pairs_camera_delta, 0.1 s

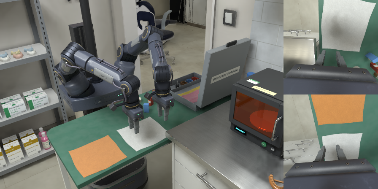R -35 154 1193, 6 87 49, -53 -38 75, 35. L 104 104 1266, 6 87 48, -54 -38 75, 35. Base. Camera 804, -6 -87 -48

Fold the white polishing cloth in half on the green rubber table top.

R: position x=+10 y=+33 z=+2 rotation rx=-0.3 ry=+0.1 rz=-0.1 | L: position x=+11 y=+33 z=+3 rotation rx=-0.2 ry=+0.1 rz=-0.2 | base forward=+0 left=+0 turn_left=+0.0
